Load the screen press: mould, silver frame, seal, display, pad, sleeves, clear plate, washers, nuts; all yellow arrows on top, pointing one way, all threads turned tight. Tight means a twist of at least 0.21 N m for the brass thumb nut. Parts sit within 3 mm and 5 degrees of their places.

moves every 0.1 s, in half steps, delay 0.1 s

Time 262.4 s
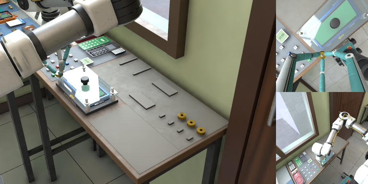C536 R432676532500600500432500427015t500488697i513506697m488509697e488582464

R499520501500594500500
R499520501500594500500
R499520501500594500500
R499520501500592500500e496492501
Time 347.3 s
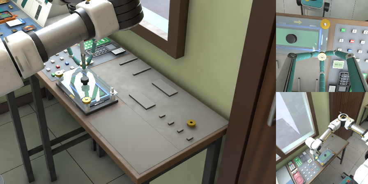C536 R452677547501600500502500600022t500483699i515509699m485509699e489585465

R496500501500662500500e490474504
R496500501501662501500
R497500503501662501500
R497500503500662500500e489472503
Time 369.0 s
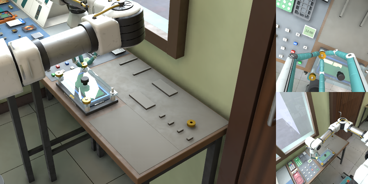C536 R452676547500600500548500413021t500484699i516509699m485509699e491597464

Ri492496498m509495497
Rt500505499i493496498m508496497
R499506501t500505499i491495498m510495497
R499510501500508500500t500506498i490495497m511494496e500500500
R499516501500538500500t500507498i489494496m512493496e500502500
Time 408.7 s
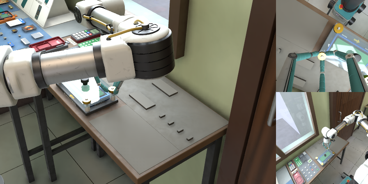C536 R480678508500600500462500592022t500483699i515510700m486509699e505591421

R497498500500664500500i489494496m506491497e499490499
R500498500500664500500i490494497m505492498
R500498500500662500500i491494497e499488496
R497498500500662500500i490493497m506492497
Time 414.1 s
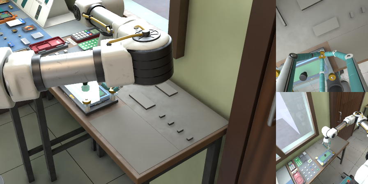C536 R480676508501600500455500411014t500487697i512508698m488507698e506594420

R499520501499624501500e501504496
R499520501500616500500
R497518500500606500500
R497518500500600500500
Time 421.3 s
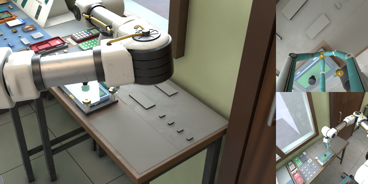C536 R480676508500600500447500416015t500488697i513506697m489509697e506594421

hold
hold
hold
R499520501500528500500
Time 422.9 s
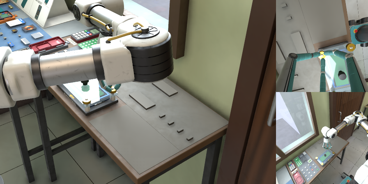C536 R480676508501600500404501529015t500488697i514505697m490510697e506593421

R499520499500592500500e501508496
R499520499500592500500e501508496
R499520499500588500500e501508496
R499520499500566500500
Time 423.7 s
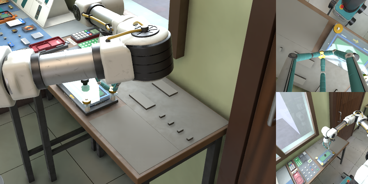C536 R480676508501600500441500581015t500487697i514505697m490509697e505592421

hold
R499520499499546501500
R499520499499590501500
R499520499500624500500e501506496
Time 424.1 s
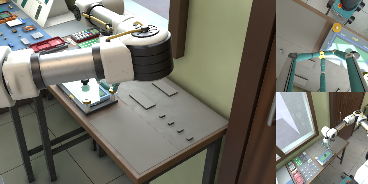C536 R481676508500600500457500590015t500487697i514505697m490509697e505592421

R499520499500638500500e500500497
R499520499500642500500
R497520500500644500500
R497520500500644500500
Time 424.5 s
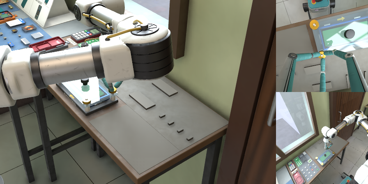C536 R481676508500600500530500595015t500487697i514504697m490509697e505591421

R496520499500644500500e501504496
R496520499500644500500e500502500
R497520500500646500500
R496520501499646501500
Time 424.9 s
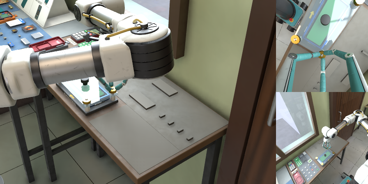C536 R481676508500600500589499546015t500487697i515504697m491510697e505590421

R496520501499638501500e500504503
R496520504500602500500
R496520504499562499500
R497520506
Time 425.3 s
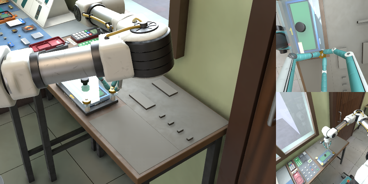C536 R480676507500600500599500489017t500487697i518501697m495513697e505589420

hold
hold
hold
R500512503
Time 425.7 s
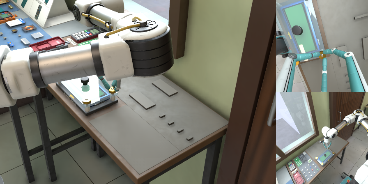C536 R480676507500600500599500484017t500487697i516500697m494514697e505589421

R500504503
R499496504
R497490503500502500500i476492492m516484492
R497484503t500508497i484497495m510488495
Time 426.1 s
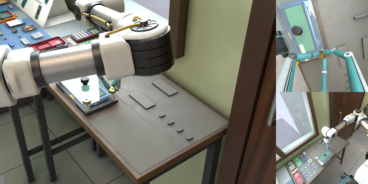C536 R481676508500600499599500484016t500487697i515500697m493514697e505589421

R497478500t500497501i497504500m497496500
R496468501t500490502i507510502m489501502
R492460500t500485504i514513504m482505504
R484446507
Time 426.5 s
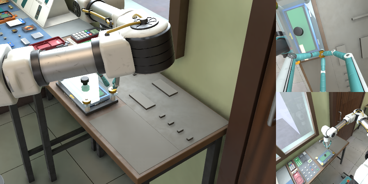C536 R480672508500600500599500484029t500478699i519508699m484513699e505587421

R475428511t500498500i502503500m495499500
R465420516t500495500i505503500m494502500e486452520
R459422519t500489500i509505500m491505500
R466438517t500488500i510506500m490506500
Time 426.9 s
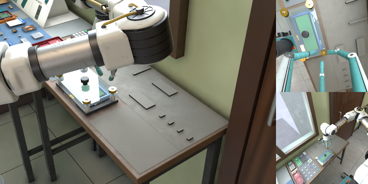C536 R476661510500600500599500483045t500471700i525514699m475514699e503580423

R476458513
R486476506
hold
hold
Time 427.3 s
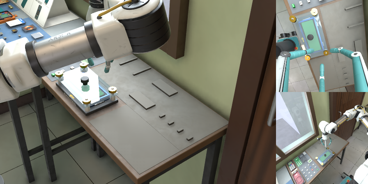C536 R473655511500600500599500483060t500463699i532518699m468518699e502577425

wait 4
R496502501
hold
hold
hold
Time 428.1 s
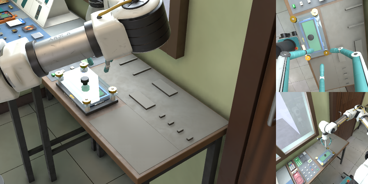C536 R473656511500600500599500483060t500463699i532518699m468518699e502577425

hold
hold
hold
hold
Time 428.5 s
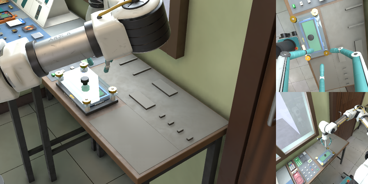C536 R473656511500600500599500483060t500463699i532518699m468518699e502577425

hold
hold
hold
hold
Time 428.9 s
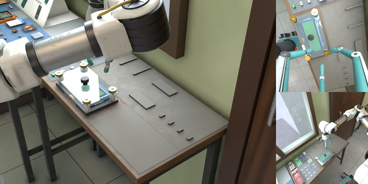C536 R473656511500600500599500483060t500463699i532518699m468518699e502577425

done
